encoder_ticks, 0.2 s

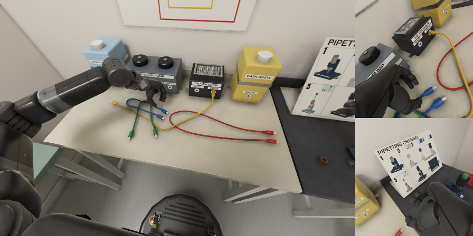R joints 110 93 -83 134 -115 78 -64, 439 -371 212, 49 42 -76, 52 -85 -13, 29, tips 15 25 124, 24 69 125, 6 69 125, -10 41 66, -22 39 60. L joints 75 57 -67 108 73 -60 24, 519 191 57, -7 -12 -99, -89 46 0, 28, tips 15 -25 124, 24 -69 125, 6 -68 125, -10 -40 66, -21 -39 60. Torso joints 206. Base. Head 12 46. Camera 134 15 483, 58 14 -80, 20 -98 -3
3302,3103,1108,3568,745,2935,1323,29,15,25,124,24,69,125,6,69,125,-10,41,66,-22,39,60,2905,2696,1281,3276,2878,1365,2326,28,15,-25,124,24,-69,125,6,-68,125,-10,-40,66,-21,-39,60,206,0,0,2048,2179,2570

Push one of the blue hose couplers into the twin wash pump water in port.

3302,3103,1108,3568,745,2935,1323,29,15,24,124,24,70,125,6,69,125,-10,41,66,-21,39,59,2901,2691,1276,3281,2854,1365,2343,29,15,-25,124,24,-69,125,6,-68,125,-10,-40,66,-21,-39,60,206,0,0,2048,2179,2569
